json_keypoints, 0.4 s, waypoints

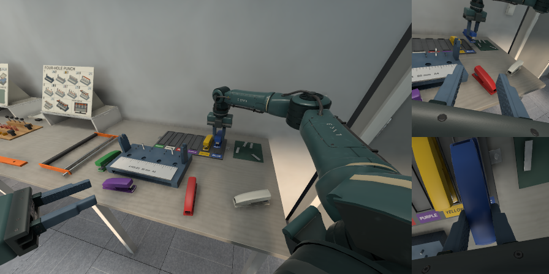R 565 -377 966, 0 1 -100, -71 -71 -1, 30. L 391 93 1075, 26 -95 -18, -97 -26 1, 48. Base. Camera 107 -44 1341, 72 -41 -55, -49 -87 0
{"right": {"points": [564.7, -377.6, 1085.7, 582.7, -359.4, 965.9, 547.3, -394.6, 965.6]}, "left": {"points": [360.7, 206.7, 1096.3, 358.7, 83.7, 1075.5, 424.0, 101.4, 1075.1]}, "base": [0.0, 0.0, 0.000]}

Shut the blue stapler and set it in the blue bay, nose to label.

{"right": {"points": [565.8, -378.1, 1067.7, 581.0, -363.7, 947.9, 552.5, -392.2, 947.6]}, "left": {"points": [361.3, 207.5, 1096.4, 359.3, 84.5, 1075.7, 424.6, 102.2, 1075.2]}, "base": [0.4, 0.4, 0.000]}
